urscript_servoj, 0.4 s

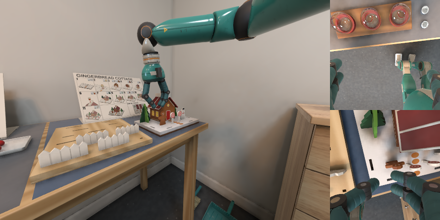R joints 121 75 -84 102 -87 91 -39, 546 -273 117, 7 -17 -98, 2 -98 18, 17, tips 0 -17 145, 12 17 146, -12 16 146. L joints 127 104 -57 120 -55 113 -35, 355 323 296, 0 0 -100, 0 -100 0, 126, tips 0 75 145, 12 -74 147, -12 -74 147. Torso joints 352. Base. Head -34 10. Camera 168 -52 170, 81 -55 -18, -56 -83 0
servoj([2.1070, 1.3130, -1.4695, 1.7718, -1.5208, 1.5886, -0.6796]) # right
rq_move(221) # right
set_thumb([0.000, -0.017, 0.145]) # right
set_index([0.012, 0.017, 0.146]) # right
set_middle([-0.012, 0.016, 0.146]) # right
servoj([2.2222, 1.8110, -1.0023, 2.0936, -0.9591, 1.9703, -0.6141]) # left
rq_move(0) # left
set_thumb([0.000, 0.075, 0.145]) # left
set_index([0.012, -0.074, 0.147]) # left
set_middle([-0.012, -0.074, 0.147]) # left
set_torso([0.352])
set_base([0.000, 0.000, 0.0000])
set_head([-0.5984, 0.1765])

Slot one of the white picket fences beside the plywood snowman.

servoj([2.1069, 1.2452, -1.4614, 1.7568, -1.5105, 1.6001, -0.3228]) # right
set_middle([-0.012, 0.016, 0.147]) # right
set_head([-0.6001, 0.1788])
